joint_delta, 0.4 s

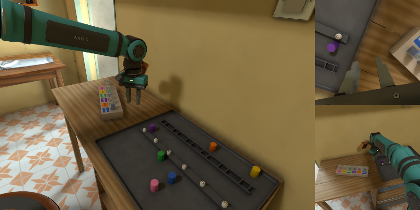R joints 5 4 102 0 74 -37, 684 -56 894, 0 1 -100, -52 85 1, 31. Camera 289 -605 1278, 60 61 -51, 73 -68 5

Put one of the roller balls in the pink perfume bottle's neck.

R577515532496452560500
